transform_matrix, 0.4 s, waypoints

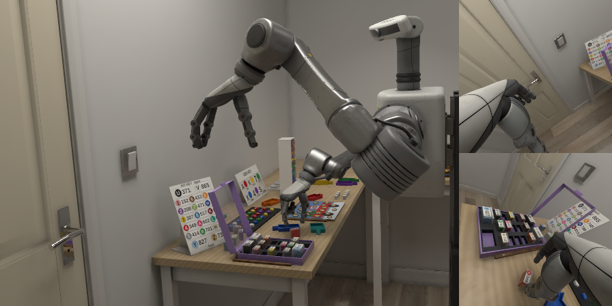R 449 -191 65, 0 1 -100, 75 67 1, 29, tips 13 20 134, 16 82 136, 6 47 80, -11 43 71. L 394 515 455, 0 0 -100, -100 0 0, 104, tips 9 10 133, 25 -112 135, 7 -113 135, -11 -113 131. Base. Camera -41 1554 609, 38 -91 -16, -93 -37 -6
right matrix: -0.666 0.746 0.002 0.449 0.746 0.665 0.011 -0.191 0.006 0.009 -1.000 0.065; gripper: 0.029; thumb: 0.013 0.020 0.134; index: 0.016 0.082 0.136; middle: 0.006 0.047 0.080; ring: -0.011 0.043 0.071
left matrix: -0.001 -1.000 -0.002 0.394 -1.000 0.001 -0.002 0.515 0.002 0.002 -1.000 0.455; gripper: 0.104; thumb: 0.009 0.010 0.133; index: 0.025 -0.112 0.135; middle: 0.007 -0.113 0.135; ring: -0.011 -0.113 0.131
base: 0.000 0.000 0.000

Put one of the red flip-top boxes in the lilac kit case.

right matrix: -0.659 0.752 0.002 0.449 0.752 0.659 0.001 -0.194 0.000 0.002 -1.000 0.035; thumb: 0.014 0.019 0.134; index: 0.016 0.081 0.136
left matrix: -0.001 -1.000 -0.002 0.394 -1.000 0.001 -0.001 0.515 0.001 0.002 -1.000 0.455
